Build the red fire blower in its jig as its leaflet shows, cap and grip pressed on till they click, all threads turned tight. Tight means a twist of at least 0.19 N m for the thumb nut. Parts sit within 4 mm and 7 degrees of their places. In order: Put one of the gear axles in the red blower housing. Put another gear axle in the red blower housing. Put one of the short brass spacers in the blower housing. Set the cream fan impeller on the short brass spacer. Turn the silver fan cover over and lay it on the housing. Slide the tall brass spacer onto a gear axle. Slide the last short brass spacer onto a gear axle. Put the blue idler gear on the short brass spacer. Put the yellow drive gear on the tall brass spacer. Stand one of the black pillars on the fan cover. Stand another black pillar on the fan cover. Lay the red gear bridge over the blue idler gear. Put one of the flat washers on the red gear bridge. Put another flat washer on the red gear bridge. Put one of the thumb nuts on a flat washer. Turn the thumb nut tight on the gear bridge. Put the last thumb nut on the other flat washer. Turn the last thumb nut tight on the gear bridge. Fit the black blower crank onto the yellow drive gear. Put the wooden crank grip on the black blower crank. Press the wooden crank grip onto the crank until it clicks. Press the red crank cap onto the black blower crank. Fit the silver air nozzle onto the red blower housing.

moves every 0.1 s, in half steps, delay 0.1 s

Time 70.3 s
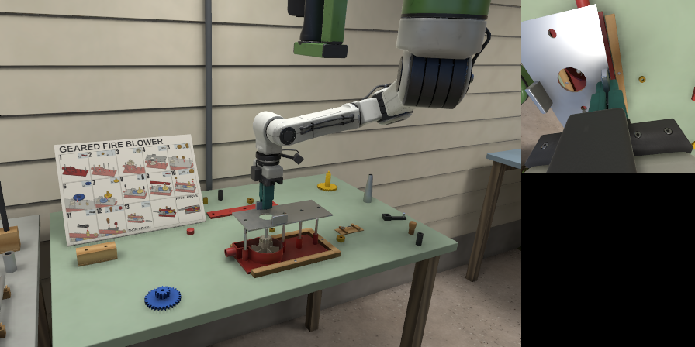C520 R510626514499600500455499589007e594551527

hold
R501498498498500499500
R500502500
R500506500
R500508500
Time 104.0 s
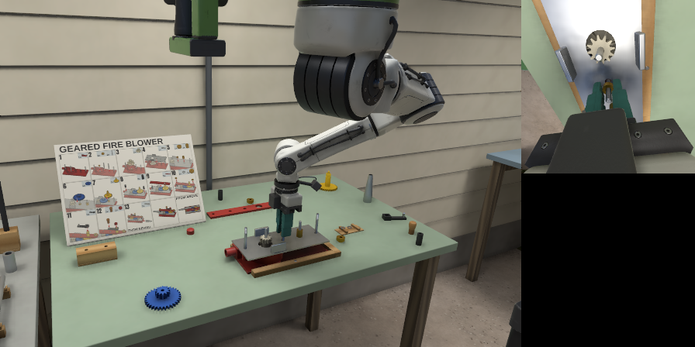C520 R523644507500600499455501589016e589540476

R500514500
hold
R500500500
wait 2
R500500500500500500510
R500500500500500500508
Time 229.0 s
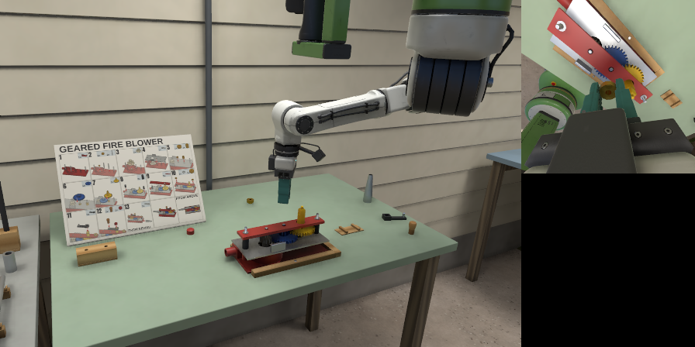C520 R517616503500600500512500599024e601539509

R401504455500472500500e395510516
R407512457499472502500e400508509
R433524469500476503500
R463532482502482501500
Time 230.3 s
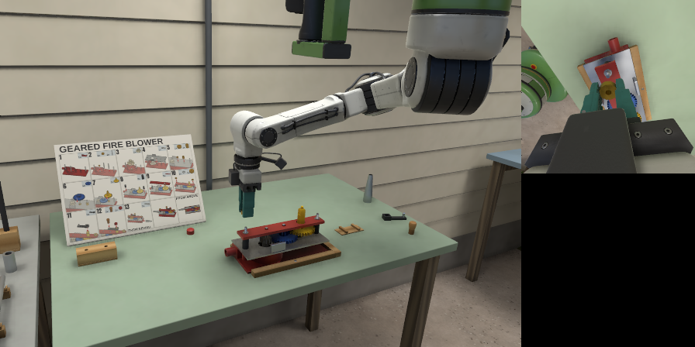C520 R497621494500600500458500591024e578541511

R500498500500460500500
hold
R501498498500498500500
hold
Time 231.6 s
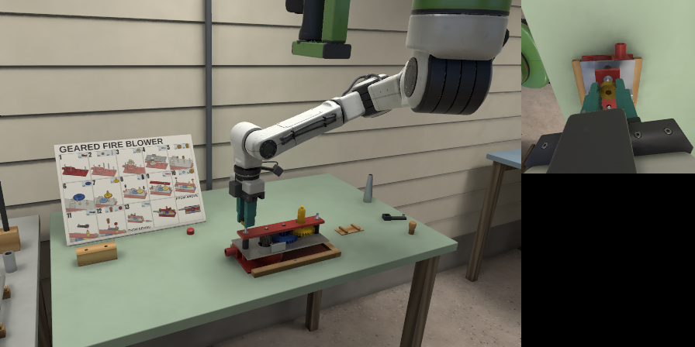C520 R497629494500600500443500582024e577543511

hold
R501500498
R501504498
R501506498
R500506500
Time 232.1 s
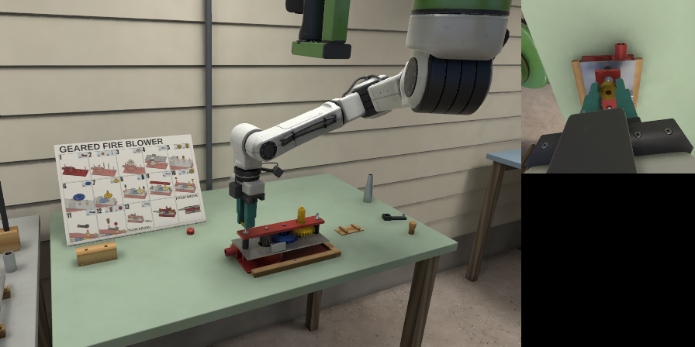C520 R497630494500600500443500582024e577544511

R500506500
R500510500
R500510500
R500508500
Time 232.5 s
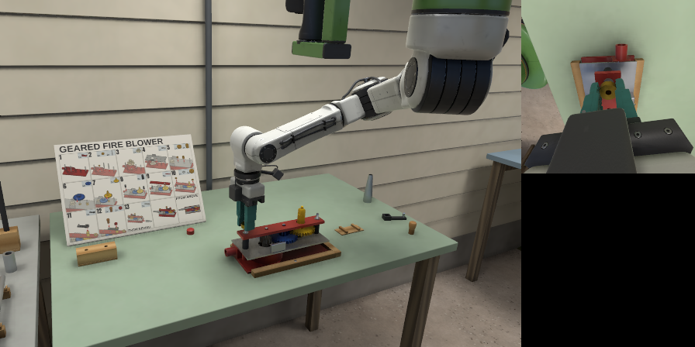C520 R497632494500600500442500582024e576545510

R500506500
R500504500
R500504500
R500504500
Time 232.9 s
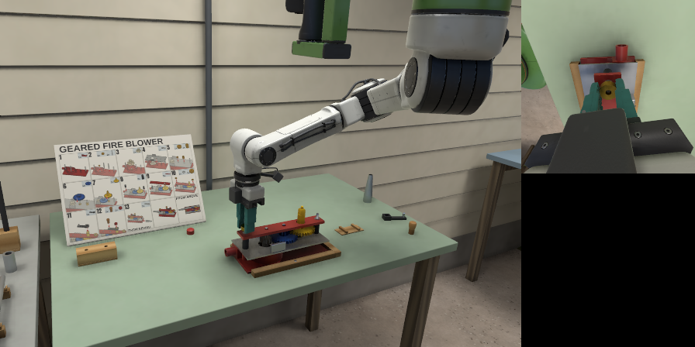C520 R497633494500600500442500582024e576546510

hold
R500498500
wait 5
R500500500500542500500
R500500500500584500500
R500500500500602500500e515542487
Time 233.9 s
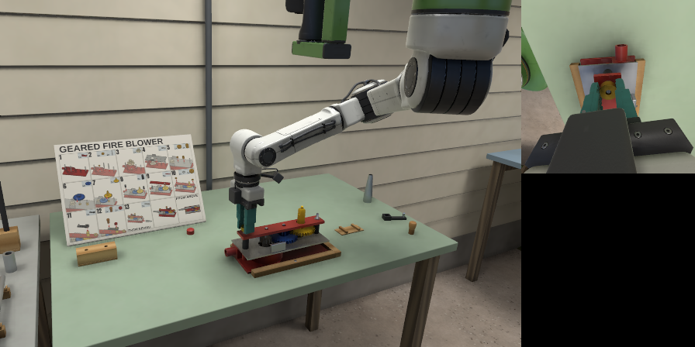C520 R497633494500600500468500595024e578550509

R500500500500604500500
R500500500500604500500
R500500500500604500500e511544483
R500500500500604500500
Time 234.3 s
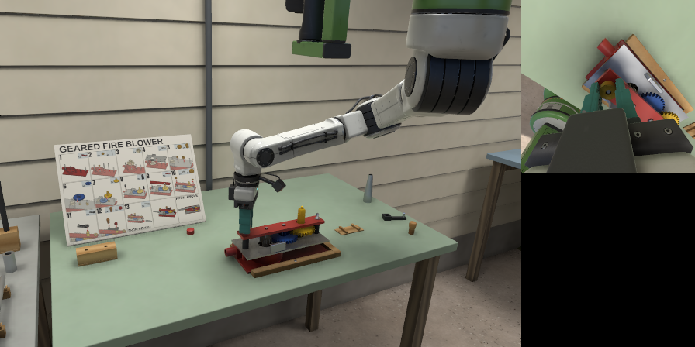C520 R497633494500600500542500591024e580559505

R500500500500604500500
R500500500500604500500e507546475
R500500500500604500500
R500500500500604500500e503546472
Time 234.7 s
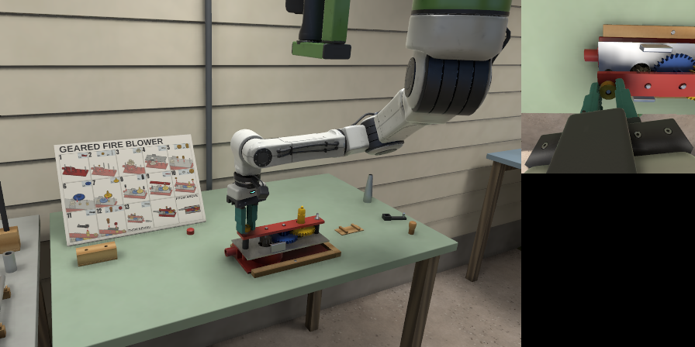C520 R497633494500600500589500546024e582569500

R500500500500604500500
R500500500500604500500e500548467
R500500500500604500500
R500500500500604500500e496548462
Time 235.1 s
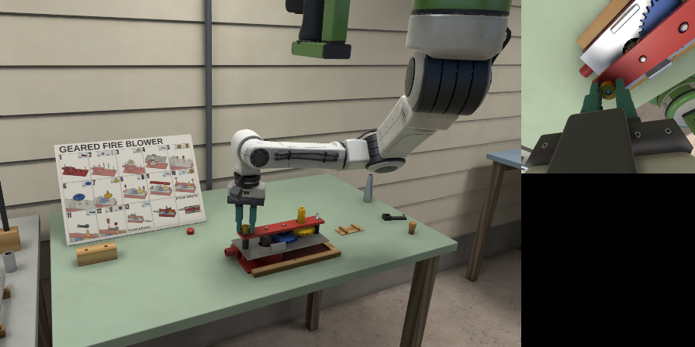C520 R497633494500600500596500473024e582579493

R500500500500604500500
R500500500500604500500e491546458
R500500500500598500500
R500500500500562500500
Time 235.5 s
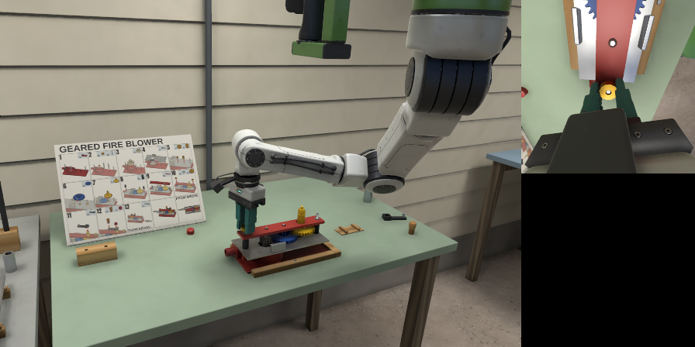C520 R497633494500600500552500415024e580589484

R500500500500524500500
hold
hold
R500500500500500500510
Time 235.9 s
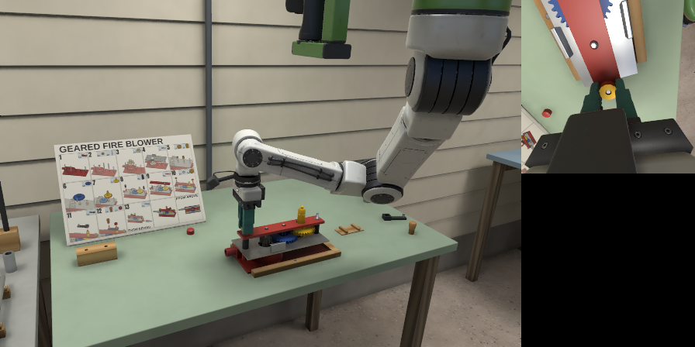C520 R497633494500600500535500406024e580591483

R500500500500500500509
hold
hold
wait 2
R501500498500492500500
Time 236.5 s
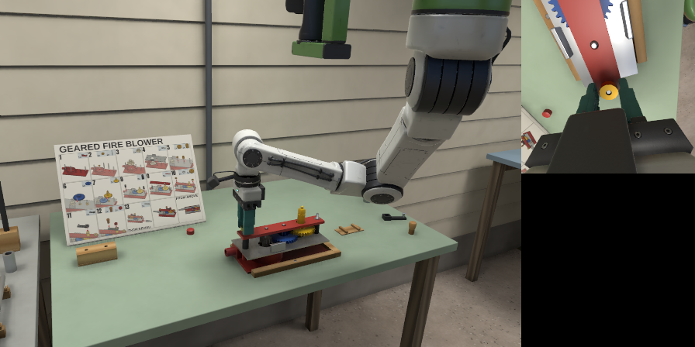C520 R497633494500600500535500406033e580591483

R501500498500454500500e509476524
R500498500500414500500
R500498500500394500500e511448548
R500500500499392502500
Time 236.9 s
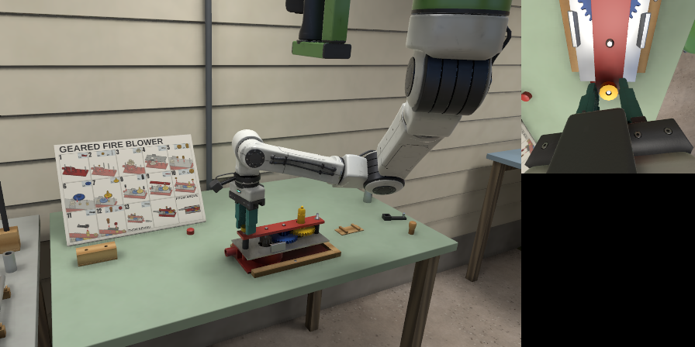C520 R497633494500600500582500443033e582584490

R500500500497390500500e507446543
R501498498498390499500
R501498498500390500500e499446537
R501500498500390500500
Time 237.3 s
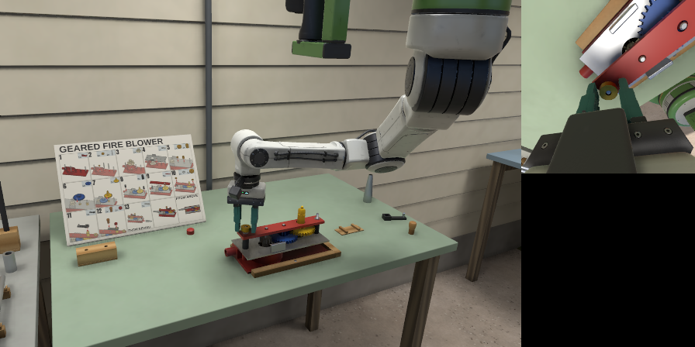C520 R497633494500600500600500509033e582573498

R500498500500390500500e495446534
R500498500500390500500
R500498500500390500500e492448527
R500500500499390502500
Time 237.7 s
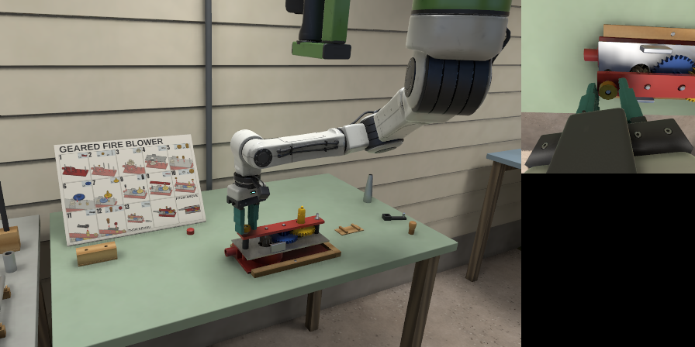C520 R497633494500600500563500578033e581562504

R500500500500390500500e489450522
R500498500500390500500
R500498500500390500500
R500498500500390500500e482450517
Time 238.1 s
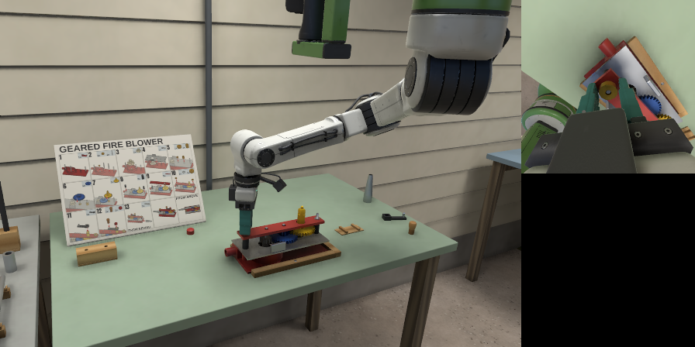C520 R497633494500600500488500599033e579552508

R500500500500390500500
R500498500500390500500
R500498500500390500500e480456510
R500498500500390500500
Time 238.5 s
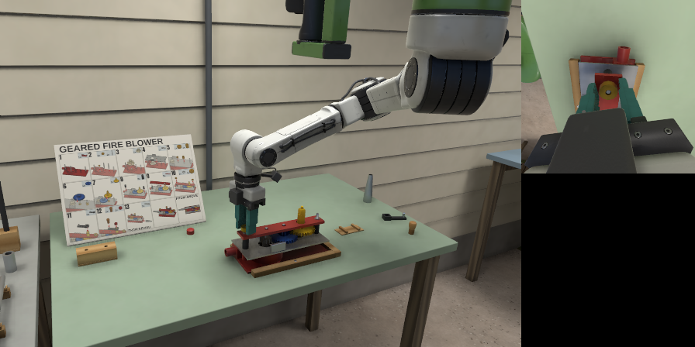C520 R497633494500600500420500561033e575542511

R500500500500390500500
R501500498500390500500e481460505
R500498500500390500500
R500498500500390500500
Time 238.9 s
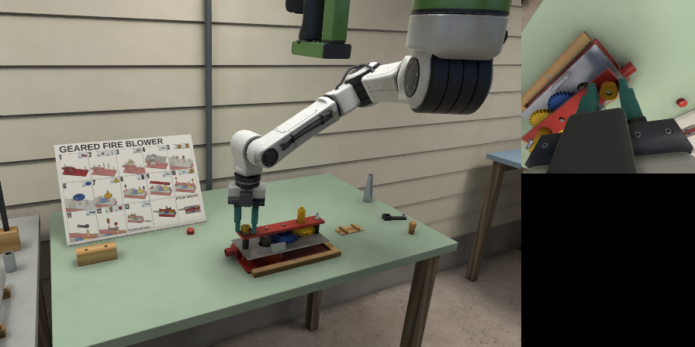C520 R497633494500600500403500475033e570534512

R500500500500390500500e476460502
R500500500500390500500
R500498500500390500500
R500498500500390500500
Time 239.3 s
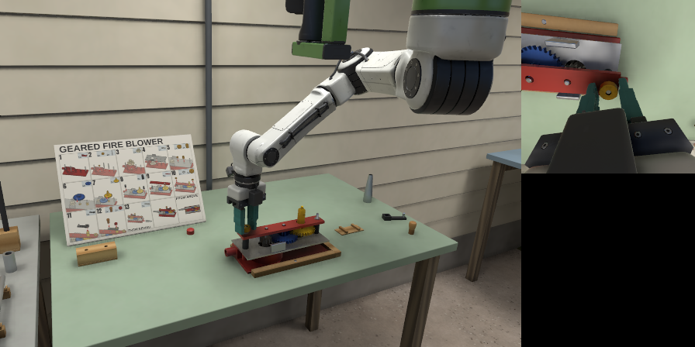C520 R497633494500600500450500413033e566526512

R500498500500388500500e474464498
R500500500500390500500
R500500500500390500500
R501500498500398500500
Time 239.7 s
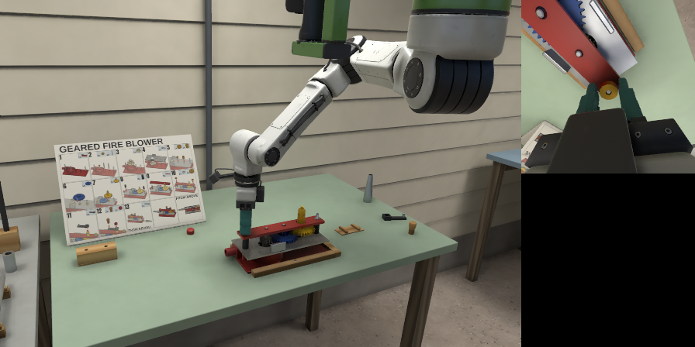C520 R497634494500600500518500402033e561520511

R500498500500434500500
R500498500500474500500e490488497
hold
R501498498500500500481
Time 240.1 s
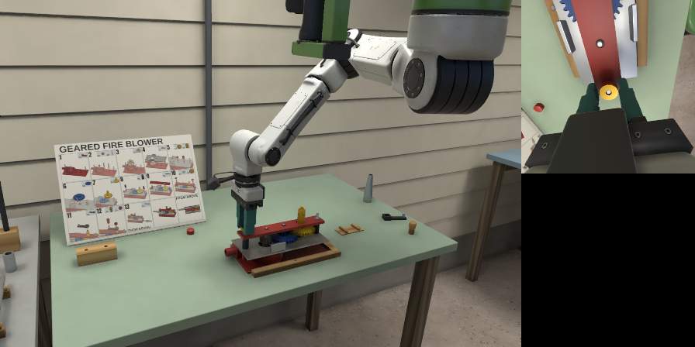C520 R497633494500600500546500411033e559517511

R501500498
R500500500
hold
hold
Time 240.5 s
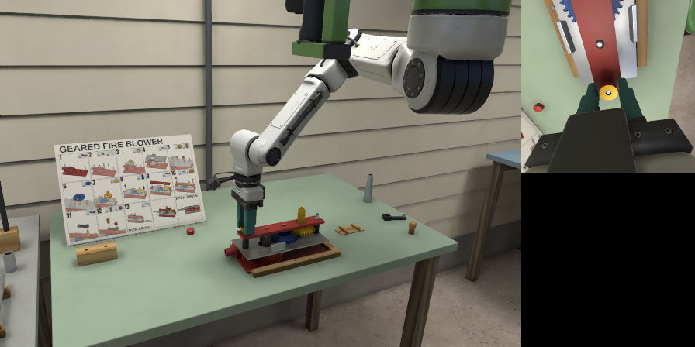C520 R497633494500600500546500411026e559517511

hold
hold
hold
R500500500500544500500
R500500500500588500500
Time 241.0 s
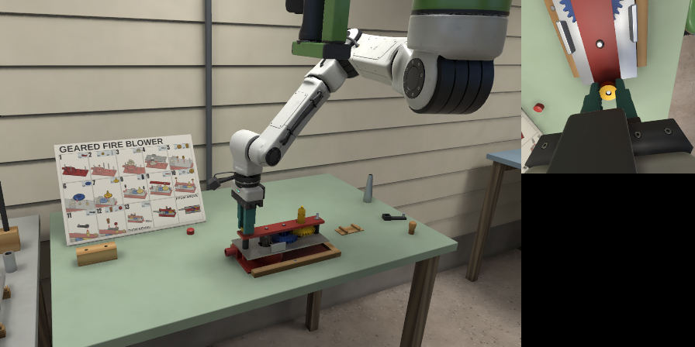C520 R497633494500600500536500407024e560518511

R500500500500610500500e522530507
R500500500500610500500
R500500500500610500500
R500500500500610500500e523530503
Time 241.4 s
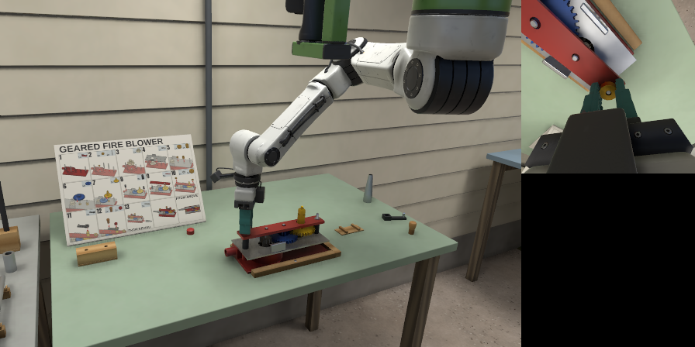C520 R497634494500600500459500409024e565525512

R500500500500612500500
R500500500500610500500
R500500500500610500500e526536499
R500500500500610500500
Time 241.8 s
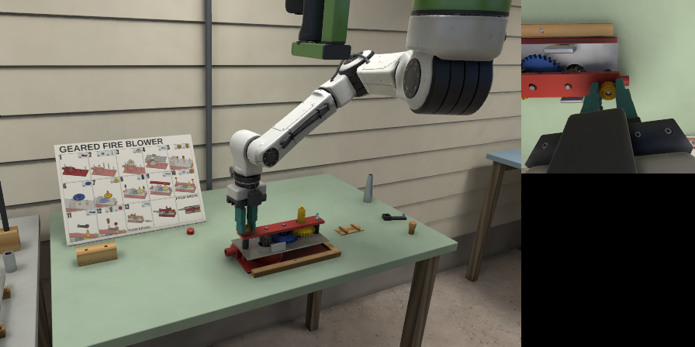C520 R497634494500600500410500457024e569532512

R500500500500612500500e518538496
R500500500500612500500
R502500501500610500500
R502500501500610500500e518538493
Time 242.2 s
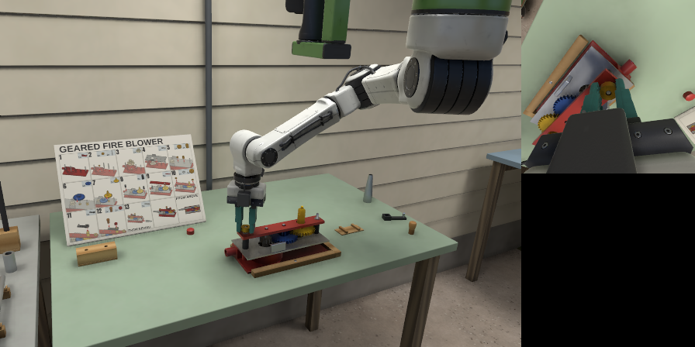C520 R497634494500600500407500536024e574541511

R502500501500610500500
R502500501500610500500
R502500501500610500500e517542488
R502500501500610500500
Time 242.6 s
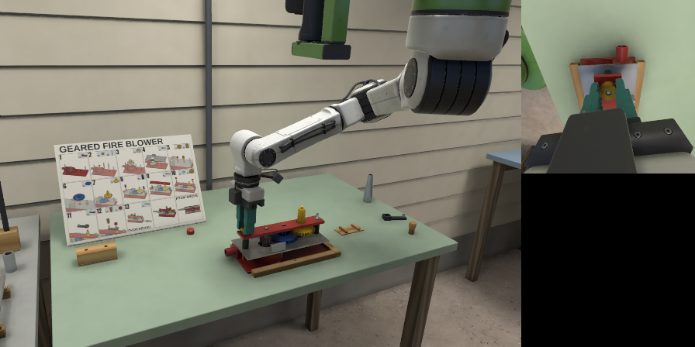C520 R497634494500600500460500592024e578550509

R502500501500610500500
R503500500500610500500e513546482
R503500500500612500500
R503500500500612500500
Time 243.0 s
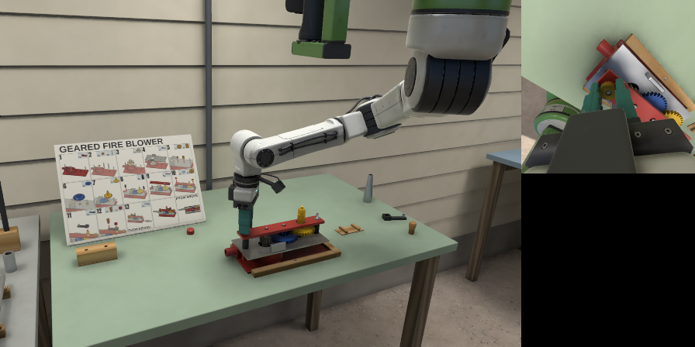C520 R497634494500600500547500588024e581559505

R501500498498610499500e508550476
R501500498498610499500
R501500498500610500500e506548472
R501500498500610500500
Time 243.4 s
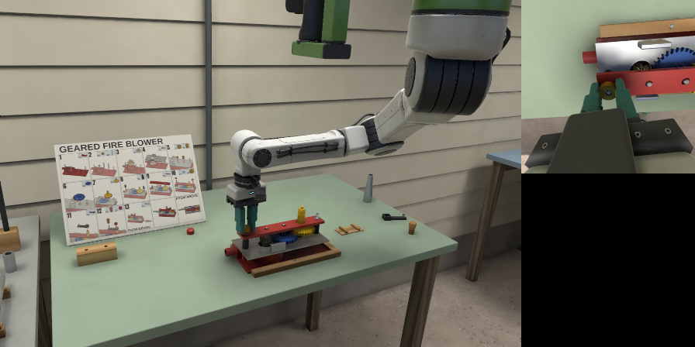C520 R497634494500600500593500537024e582570500

R501500498500610500500
R501500498500610500500e501552463
R501500498500610500500
R501500498500610500500e493550460
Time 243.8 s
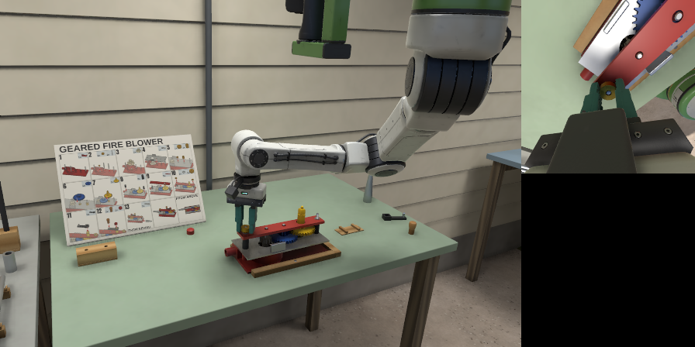C520 R497634494500600500591500459024e582581492

R500500500500610500500
R500500500500602500500e490544457
R500500500500566500500
R500500500500526500500
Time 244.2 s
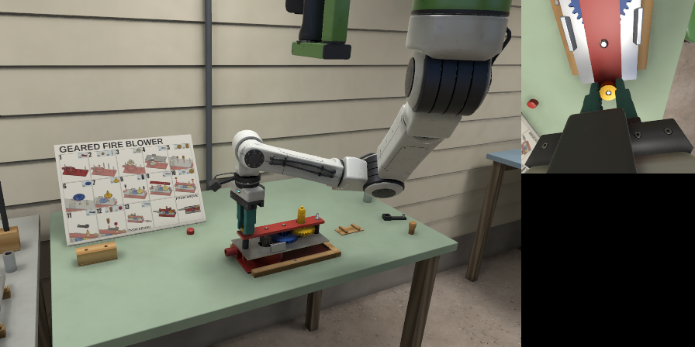C520 R497634494500600500540500408024e580590484

hold
hold
R500500500500500500510
R500500500500500500509
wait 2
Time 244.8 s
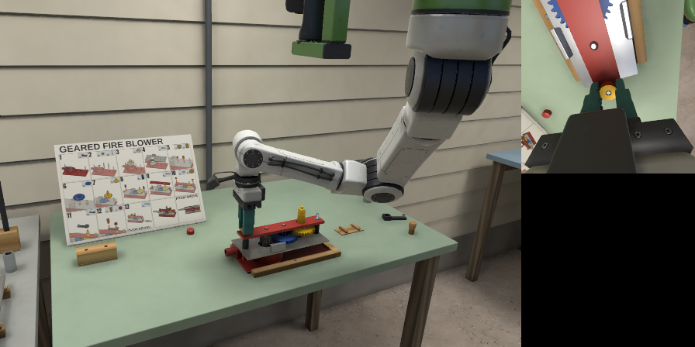C520 R497634494500600500535500406024e580590483

hold
hold
R501498498500492500500
R500498500500454500500e506478522
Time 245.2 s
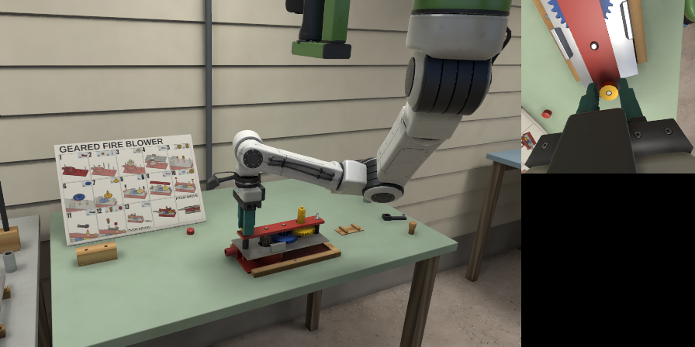C520 R497634494500600500535500406033e580590483

R500498500500414500500
R500498500500394500500e510450546
R500500497499392502500
R500500500499390502500e506446545
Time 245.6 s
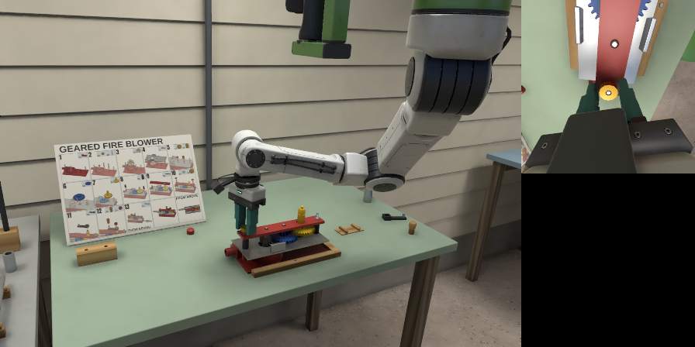C520 R497634494500600500582500443033e582581492

R500500500500390500500
R500498500500390500500e498444539
R498498499498390499500
R500498500500390500500e496446532
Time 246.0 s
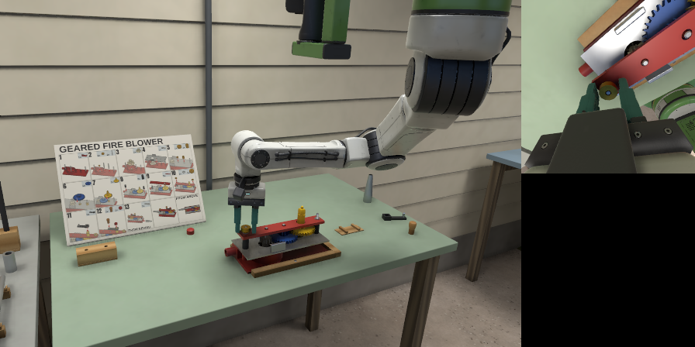C520 R497634494500600500598500519033e582570500

R500500500500390500500
R502498501500390500500e492448527
R500498500500390500500
R500498500500390500500e489448522
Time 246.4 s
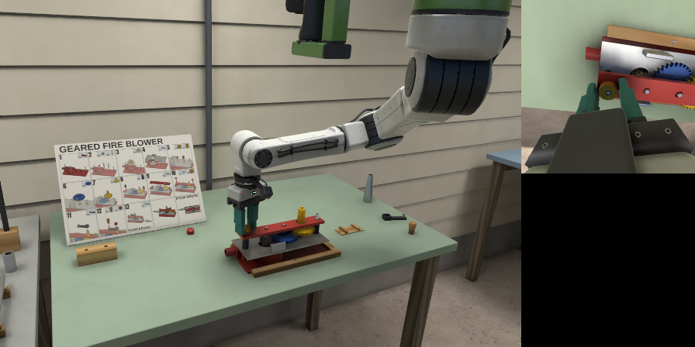C520 R497634494500600501546499589033e580559506

R501500498498390499500
R500498500500390500500
R500500500500390500500e485454516
R500498500500390500500
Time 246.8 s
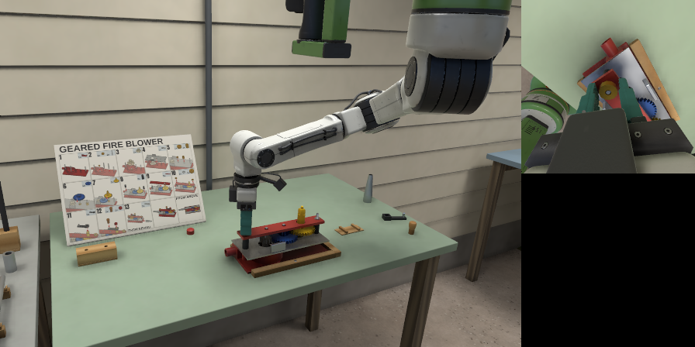C520 R497634494500600500468500595033e577549509

R500498500500390500500
R500498500500390500500e480454510
R500500500500390500500
R500498500500390500500
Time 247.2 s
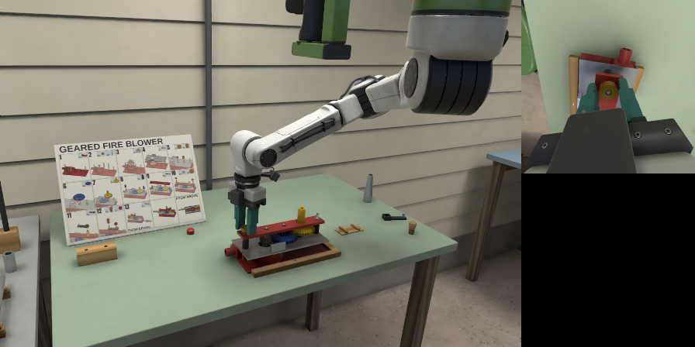C520 R497634494500600500415500552033e573540511

R500498500500390500500e481458505
R501500498500390500500
R500500500500390500500
R500500500500390500500e479464501
